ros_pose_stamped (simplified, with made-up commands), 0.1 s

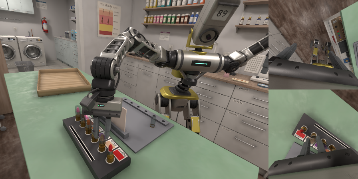R 532 -511 98, 12 -1 -99, -8 -100 0, 21. L 337 222 305, 0 0 -100, 0 -100 0, 110. Base. Camera 884 -457 398, -92 9 -37, 6 99 9
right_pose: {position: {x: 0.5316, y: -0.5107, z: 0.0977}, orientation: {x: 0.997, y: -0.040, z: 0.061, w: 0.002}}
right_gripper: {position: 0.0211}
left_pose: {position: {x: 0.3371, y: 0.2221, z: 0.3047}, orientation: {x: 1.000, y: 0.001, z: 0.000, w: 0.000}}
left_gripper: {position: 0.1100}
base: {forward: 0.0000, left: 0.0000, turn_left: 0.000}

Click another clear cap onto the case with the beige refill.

right_pose: {position: {x: 0.5305, y: -0.5105, z: 0.0979}, orientation: {x: 0.997, y: -0.040, z: 0.061, w: 0.002}}
right_gripper: {position: 0.0000}
base: {forward: 0.0000, left: 0.0001, turn_left: 0.000}
